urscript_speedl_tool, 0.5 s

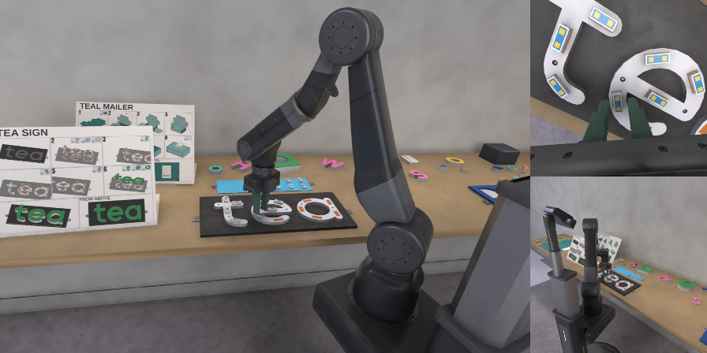R 20 535 866, 0 100 0, 70 0 71, 24. Base. Camera 586, 3 44 90, 100 -6 0

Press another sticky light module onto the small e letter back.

speedl(in_tool([0.101, 0.188, -0.016, 0.01, 0.00, 0.53]), a=5)
rq_move(193)
set_base([0.000, 0.000, 0.000])
